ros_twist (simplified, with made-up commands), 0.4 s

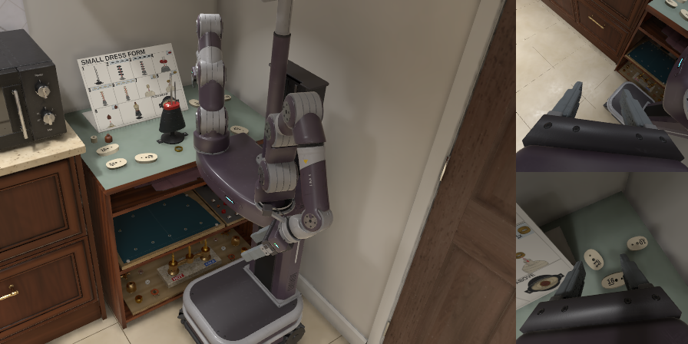R -168 -634 930, -27 -55 -79, -94 32 10, 64. L 251 331 940, 42 -58 -70, -82 -58 -1, 69. Base. Camera 872 1086 1884, -52 -63 -58, -80 59 7

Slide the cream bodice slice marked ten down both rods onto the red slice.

right_twist: {linear: {x: -0.086, y: -0.027, z: -0.019}, angular: {x: -0.07, y: 0.01, z: -0.71}}
right_gripper: {position: 0.064}
left_twist: {linear: {x: 0.000, y: -0.001, z: 0.000}, angular: {x: 0.00, y: 0.00, z: 0.00}}
left_gripper: {position: 0.069}
cmd_vel: {linear: {x: 0.000, y: 0.000}, angular: {z: 0.000}}
